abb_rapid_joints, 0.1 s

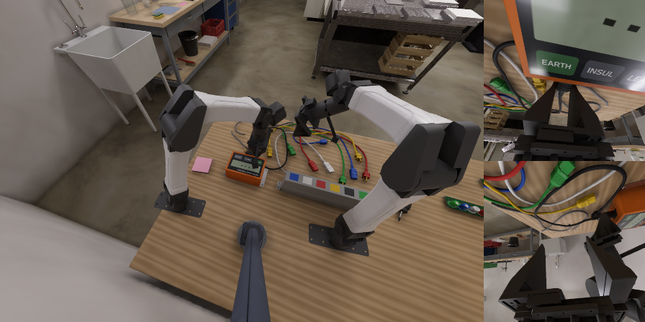R joints 17 10 93 49 55 -52, 425 -111 148, 19 67 -72, -97 22 -6, 75. L joints 44 21 96 51 100 37, 337 38 48, 28 -3 -96, 11 99 0, 25. Camera -91 15 632, 54 12 -84, 21 -98 0
T_ROB_R: MoveAbsJ [17.4,10.3,93.1,48.5,54.6,-52.1], vmax, fine, tool0;
T_ROB_R: g_MoveTo 75.0;
T_ROB_L: MoveAbsJ [43.9,20.9,95.6,50.6,99.9,36.6], vmax, fine, tool0;
T_ROB_L: g_MoveTo 24.9;

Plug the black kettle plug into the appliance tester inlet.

T_ROB_L: MoveAbsJ [44.1,20.7,95.9,50.7,100.0,36.6], vmax, fine, tool0;
T_ROB_L: g_MoveTo 14.9;
